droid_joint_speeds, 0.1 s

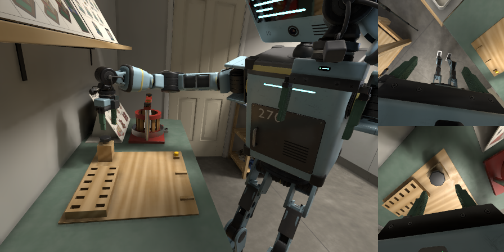R joints 87 60 -60 62 -104 97 55, 520 -565 177, 0 1 -100, -83 -55 -1, 68. L joints 116 36 -67 108 107 -114 78, 402 159 384, 0 0 -100, 0 -100 0, 110. Torso joints 480. Base. Camera 852 258 494, -67 -66 -34, -72 69 8

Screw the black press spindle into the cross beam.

[-0.18, -0.07, -0.02, -0.17, -0.01, -0.25, -0.10, 0.38, 0.01, 0.00, 0.00, 0.01, 0.01, 0.00, 0.02, 0.00, 0.000, 0.000, 0.000, 0.00]
